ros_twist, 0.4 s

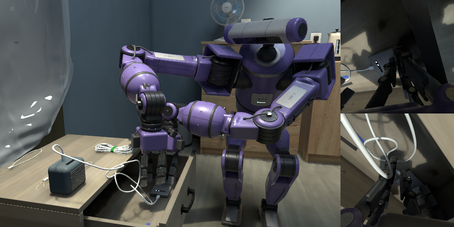R 613 -367 488, 1 -4 -100, -83 -56 2, 14. L 495 -353 430, 28 -5 -96, -94 21 -28, 5. Camera 1401 -111 894, -95 -23 -23, -23 97 0

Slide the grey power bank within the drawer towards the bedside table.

right_twist: {linear: {x: 0.047, y: -0.027, z: 0.206}, angular: {x: -0.08, y: -0.17, z: 0.00}}
right_gripper: {position: 0.014}
left_twist: {linear: {x: 0.000, y: 0.000, z: 0.000}, angular: {x: 0.00, y: 0.00, z: 0.00}}
left_gripper: {position: 0.007}
